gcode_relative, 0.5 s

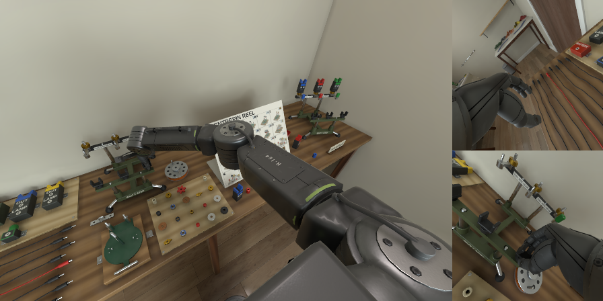R 677 3 972, -5 2 -100, 100 6 -5, 13, tips 13 25 104, 20 52 105, 5 50 105, -9 35 47, -18 35 43. L 469 685 1043, -1 0 -100, 8 -100 0, 44, tips 12 -11 105, 20 -67 105, 6 -68 105, -8 -34 55, -18 -33 50. Base. Head -30 43. Camera 126 -39 1476, 63 -37 -68, -51 -86 0

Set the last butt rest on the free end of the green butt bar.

T1 G91 G1 X-0.7 Y-0.8 Z-5.1 A0.0 B0.0 C0.0 S0.2
T2 G91 G1 X0.0 Y0.0 Z0.0 A0.0 B0.0 C0.0 S44.4
